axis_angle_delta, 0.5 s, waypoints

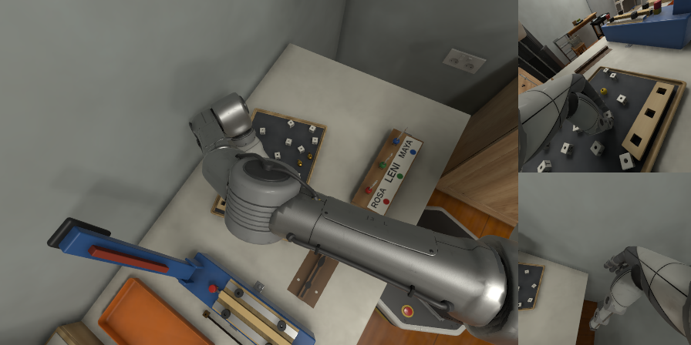R 624 -40 461, 0 0 -100, 100 0 0, 104, tips 9 -10 133, 25 112 135, 7 113 135, -11 113 131. L 596 365 24, 0 14 -99, 100 -2 0, 4, tips 16 -35 134, 17 -63 136, 7 -48 76, -11 -43 68. Camera 331 442 778, 34 -12 -93, -63 -77 -13

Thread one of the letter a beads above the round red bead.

right position: 0.0 0.0 0.0; rotation: 0.57 -0.82 -0.05 0.1; index: 0.0 0.0 0.0
left position: -0.2 -0.2 1.8; rotation: -0.11 0.08 0.99 0.5; gripper: 0.0; thumb: 0.1 -0.9 -0.2; index: 0.1 0.7 -0.2; middle: 0.0 0.0 -0.5; ring: 0.0 -0.1 -0.5
